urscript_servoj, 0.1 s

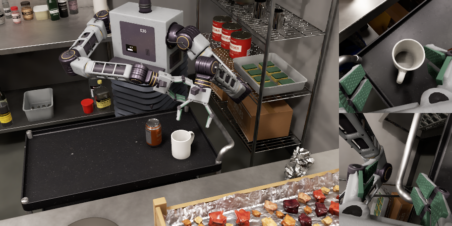R joints 75 -2 -85 93 -65 40 -140, 286 375 89, -46 80 -40, 28 -30 -91, 75. L joints 0 52 31 122 58 -100 28, 501 516 92, 54 2 -84, 29 -94 17, 105. Torso joints 257. Camera 1596 1050 951, -72 -42 -55, -49 87 -2
servoj([1.3152, -0.0409, -1.4759, 1.6152, -1.1258, 0.6900, -2.4403]) # right
rq_move(84) # right
servoj([0.0037, 0.9142, 0.5398, 2.1349, 1.0203, -1.7460, 0.4956]) # left
rq_move(16) # left
set_torso([0.257])

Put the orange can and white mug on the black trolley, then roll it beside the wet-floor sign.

servoj([1.3472, -0.1170, -1.5391, 1.5525, -1.1852, 0.6521, -2.3990]) # right
servoj([-0.0926, 0.9269, 0.7278, 2.0846, 1.1514, -1.7948, 0.5488]) # left
rq_move(84) # left
set_torso([0.256])
